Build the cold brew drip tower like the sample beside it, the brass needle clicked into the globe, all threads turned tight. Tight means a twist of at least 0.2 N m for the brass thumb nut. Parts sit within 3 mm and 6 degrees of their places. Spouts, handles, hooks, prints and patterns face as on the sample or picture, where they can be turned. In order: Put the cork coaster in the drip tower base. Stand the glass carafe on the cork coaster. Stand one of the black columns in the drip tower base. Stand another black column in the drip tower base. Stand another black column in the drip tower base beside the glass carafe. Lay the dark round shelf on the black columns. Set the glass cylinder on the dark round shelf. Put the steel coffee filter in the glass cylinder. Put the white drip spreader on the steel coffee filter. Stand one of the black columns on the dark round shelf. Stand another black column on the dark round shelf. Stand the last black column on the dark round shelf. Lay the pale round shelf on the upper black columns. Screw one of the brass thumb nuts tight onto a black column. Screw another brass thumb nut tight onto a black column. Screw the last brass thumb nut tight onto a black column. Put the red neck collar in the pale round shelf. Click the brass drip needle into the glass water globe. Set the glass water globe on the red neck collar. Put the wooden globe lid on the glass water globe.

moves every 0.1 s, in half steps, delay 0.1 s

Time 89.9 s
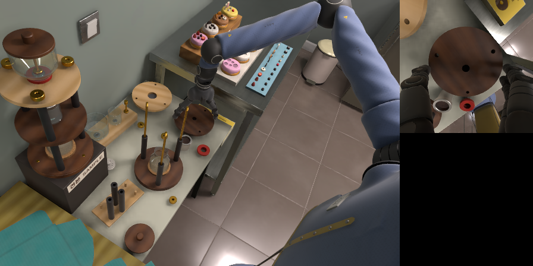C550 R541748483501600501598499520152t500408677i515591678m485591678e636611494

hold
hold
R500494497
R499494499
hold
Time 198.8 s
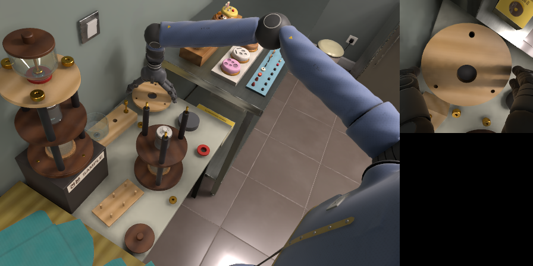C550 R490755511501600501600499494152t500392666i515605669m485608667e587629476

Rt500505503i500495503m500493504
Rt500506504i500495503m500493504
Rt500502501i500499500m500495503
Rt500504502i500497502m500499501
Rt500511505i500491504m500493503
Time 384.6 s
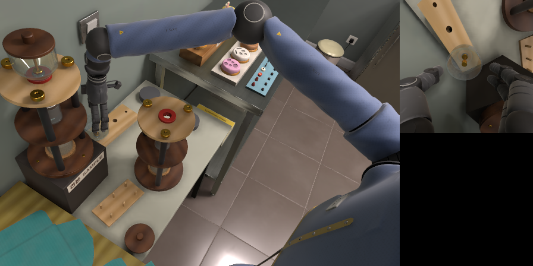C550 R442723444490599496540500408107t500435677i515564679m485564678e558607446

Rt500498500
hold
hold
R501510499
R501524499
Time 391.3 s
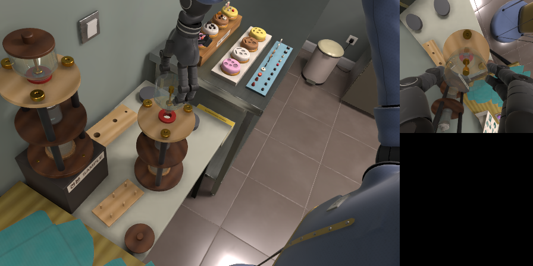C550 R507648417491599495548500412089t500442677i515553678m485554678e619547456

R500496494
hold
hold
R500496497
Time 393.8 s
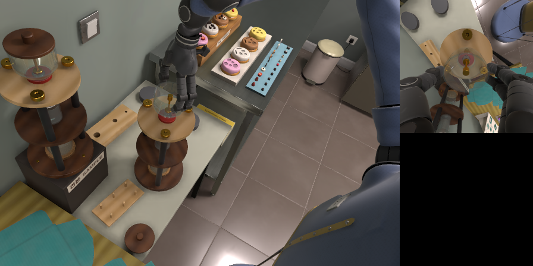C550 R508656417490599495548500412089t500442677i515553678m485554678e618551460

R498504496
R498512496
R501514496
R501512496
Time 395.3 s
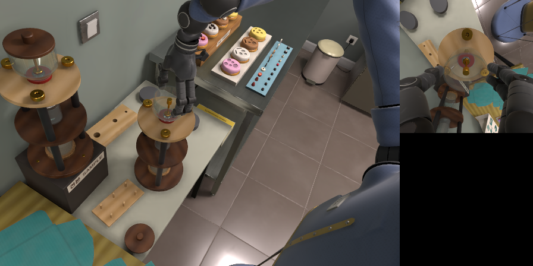C550 R507660417490599495548500412096t500439677i515556678m485557678e617553461

Rt500499500
hold
hold
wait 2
R499484499
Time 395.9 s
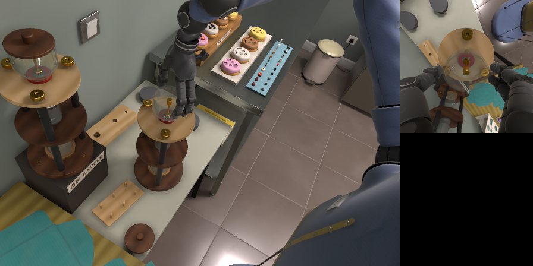C550 R507660417490599495548500412103t500436677i515562678m485562678e617553461

R499470499
R500456497
R500450497e509476484
R500456497
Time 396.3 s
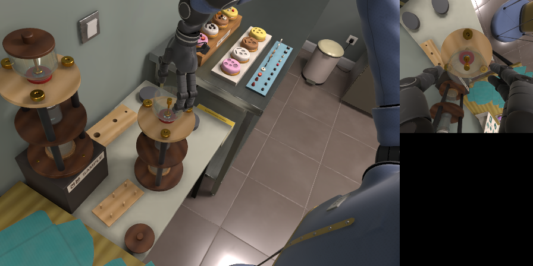C550 R507652417490599495548500412103t500436677i515562678m485562678e619549458

R500468497
R500484497
hold
hold
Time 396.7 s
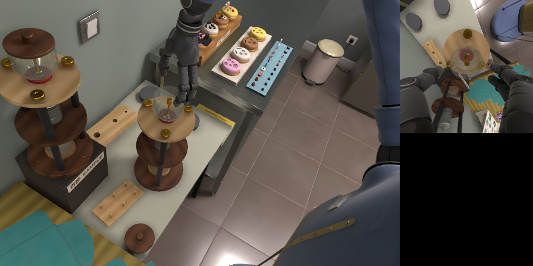C550 R507648417490599495548500412103t500436677i515562678m485562678e620547457

hold
R491496481t500506500i500497500m500496500
R480496463501500499500t500514500i500489500m500488500
R464500441501498499500i500489500m500488500
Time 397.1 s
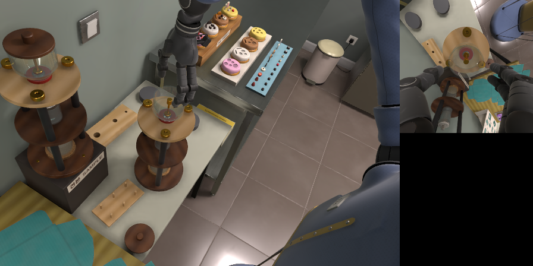C550 R506648415490599495548500412098t500439677i515560678m485560678e619547456

R454506426501498499500i500489500m500488500e436498461
R452518416501498499500i500488500m500488500
R453530412501498499500t500504500i500488500m500488500
R462548417501498499500t500511500i500488500m500488500
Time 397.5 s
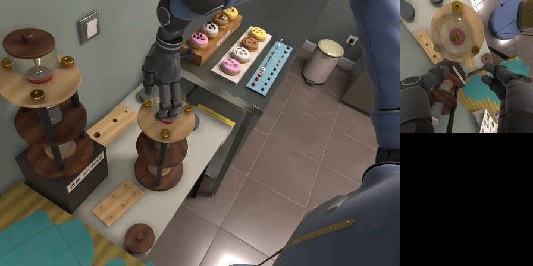C550 R496651399492600496550500413073t500450677i515545678m485544678e605546448

R472562424501498499500t500512500i500488500m500488500e431530475
R485574430t500512500i500487500m500488500e438536482
R494582435500498500500t500512500i500494500m500495500e441542490
R498588442500496497500t500511500i500494500m500495500e442548493
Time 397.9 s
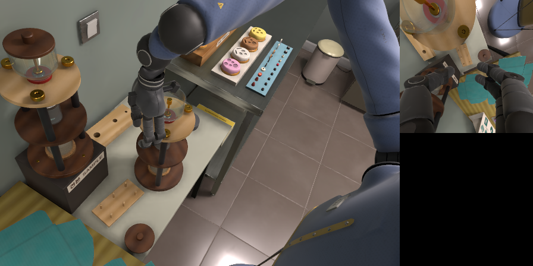C550 R490666383494600497551500414044t500463677i515531678m485530678e589552441

R501590445t500506500i500496500m500496500e444550493
R506592446501498499500t500502499i500497499m500497499e447552493
R507590450501498499500t500506498i500493498m500494499e449552491
R509592451t500501500i500499500m500499500e447554490
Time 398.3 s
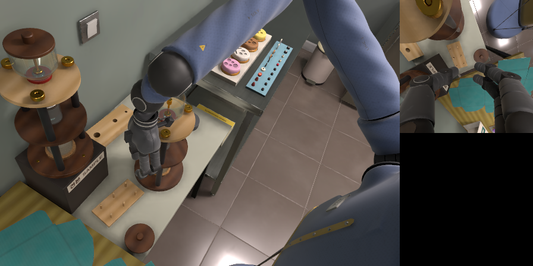C550 R490687371496600497552500415032t500472676i515526678m485526678e576562438

R509592451501498499500e447558487
R509594451501496499500e447560484
R509594451e448560480
R510592453501498499500m500501500e449560479
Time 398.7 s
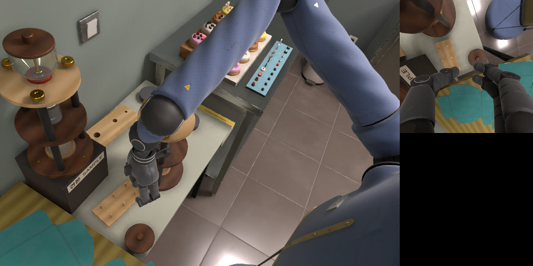C550 R492708361498600498554500416030t500473677i515525678m485525678e564574434

R510592453500498497500e448566474
R509592451500498497500e449568473
R508592456501498499500e452568470
R507590466e461566478
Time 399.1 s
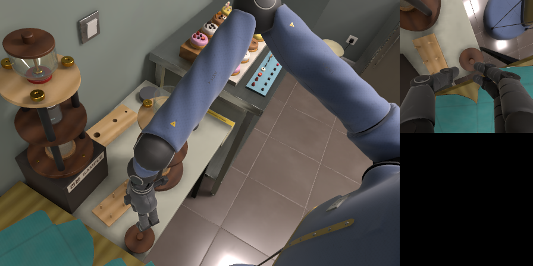C550 R494730351501600499555499417030t500473677i515525678m485526678e553587428

R507580474e469560483
R505560486
R503538494
R501518499
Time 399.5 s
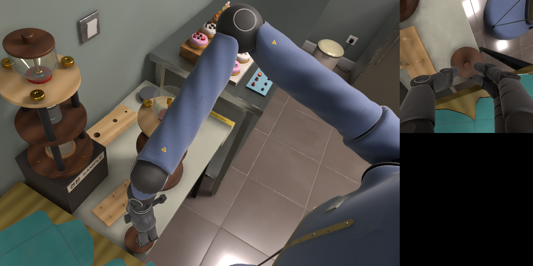C550 R495747346501600499555499417030t500473677i515525678m485526678e545601423

hold
hold
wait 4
R501498501
hold
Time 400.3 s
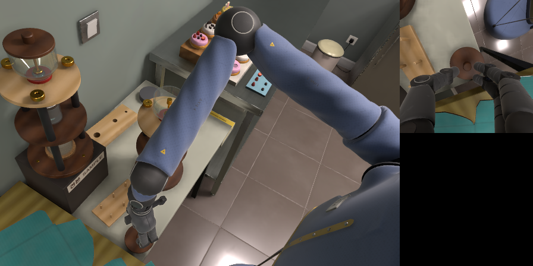C550 R495747346500600499555499417030t500473677i515525678m485526678e545602423

hold
hold
R500514497501498499500
R500530497
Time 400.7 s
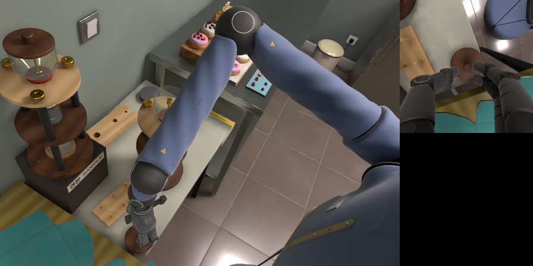C550 R495747347500600499555499417030t500473677i515525678m485526678e545602424

R503536497
R503530497
R501516499
hold
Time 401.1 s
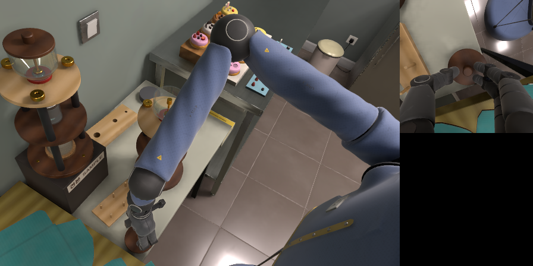C550 R495755347501600499556499417030t500473677i515525678m485526678e543607423

hold
Rt500504500i500496500m500496500
Rt500505500i500495500
Rt500505500i500495500m500496500
Rt500505500i500495500m500496500
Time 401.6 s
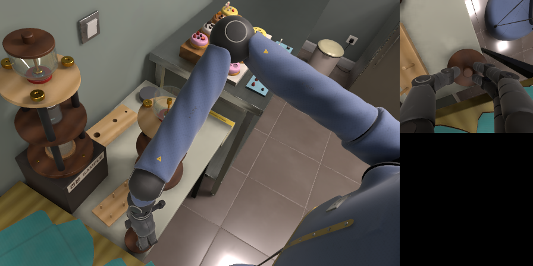C550 R495755347501600499556499417023t500477677i515522678m485523678e543608423

R501500499t500505500i500495500m500496500
Rt500505500i500495500m500496500
Rt500502500i500495500m500495500
Ri500499499m500499499
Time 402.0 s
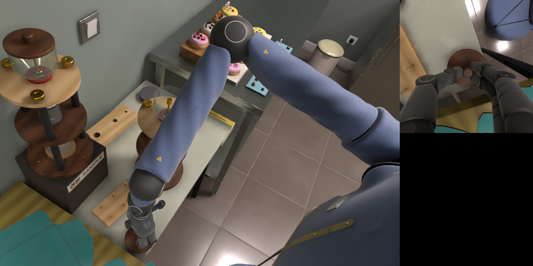C550 R495756347501600499556499417014t500481677i515516679m485519678e543608423

Rt500505497i500497498m500497498
Rt500510496i500494497m500495497
Rt500510496i500493498m500493498
hold
Ri500494498
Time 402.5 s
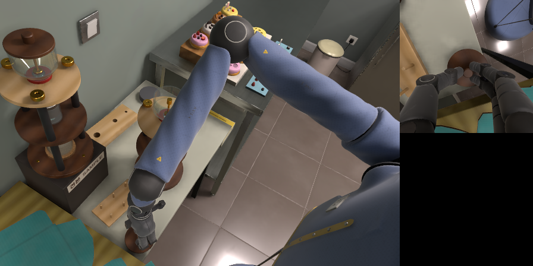C550 R495756347501600499556499417012t500483676i515515678m485519678e543608423

hold
Rm500493498
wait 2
R499480499
R500458500e510470507
R502434504e518452510
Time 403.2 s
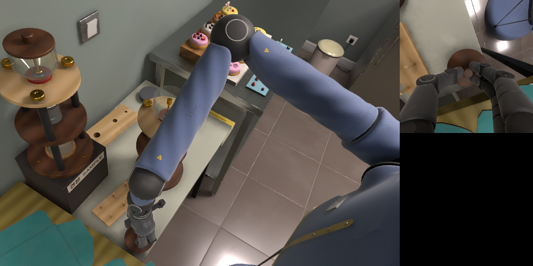C550 R495753347501600499556499417012t500483676i515515678m485519678e543607423

R505414510e526442516
R504402517e534434520
R503398524e539432522
R503396524e542432522
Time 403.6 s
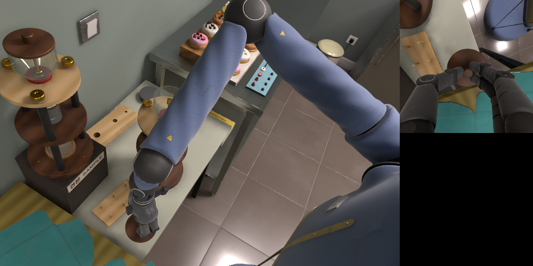C550 R496731351500600499556499417012t500483676i515515678m485519678e551590427

R503396524e544434520
R505394524e546434520
R504396522e546436515
R503396524e547438513
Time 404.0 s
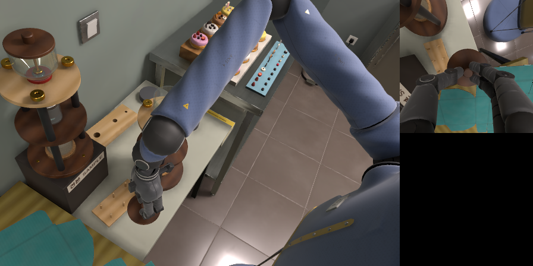C550 R497711356500600499556499417012t500483676i515515678m485519678e559578430

R503396524e547440510
R504396525e549440509
R503398527e548444506
R503400530e551446506
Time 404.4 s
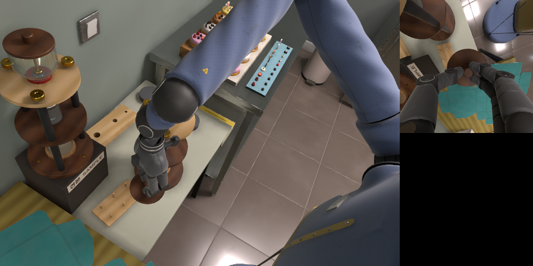C550 R497687362500600499556499417011t500483676i515515678m485519678e571563433

R503400532e553448504
R505400539e553450504
R505404545503500500500e553454504
R504410552e553456504
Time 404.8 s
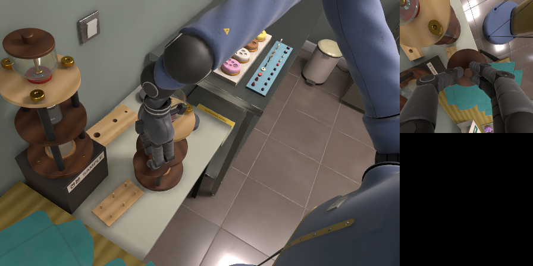C550 R499663372500600500556500417011t500483676i515515678m485519678e586548435

R505418561e554460506
R508426572501500501500e554466509
R510434579t500508497m500492497
R513444584503500500500
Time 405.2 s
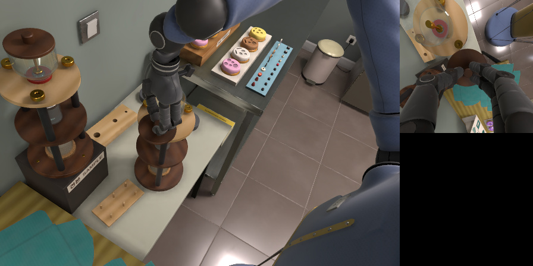C550 R501646388499600500556500417011t500483676i515515678m485519678e600541437

R516452590e550478510
R520460591503500500500e561462495
R522472590e556468497
R519498574504502501500e533496517
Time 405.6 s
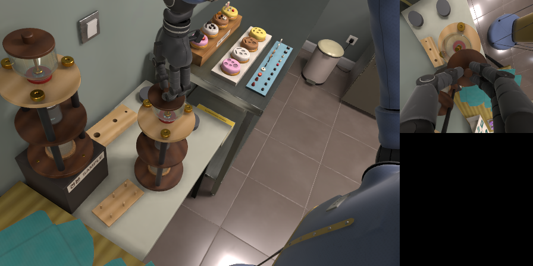C550 R504638407499600501556501417011t500483676i515515678m485519678e610535438

R514530553e513516530
R506542527e498520526
R500536506e492518517
R500518494e493512507
